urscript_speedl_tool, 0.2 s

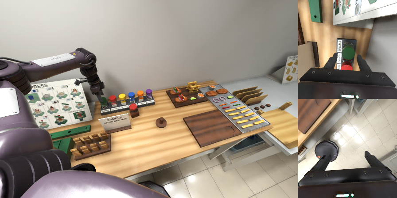R 581 349 32, 0 100 0, 94 0 -34, 110. L -334 480 508, 0 100 0, -27 0 96, 62. Base. Head 20 44. Camera 618, 0 70 71, 100 0 0

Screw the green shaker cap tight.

speedl(in_tool([0.000, 0.000, 0.000, 0.00, 0.00, 0.00]), a=5) # right
rq_move(0) # right
speedl(in_tool([-0.051, -0.069, -0.206, 0.00, 0.00, 0.00]), a=5) # left
rq_move(111) # left
set_base([0.000, 0.000, 0.00])
set_head([0.00, 0.00])
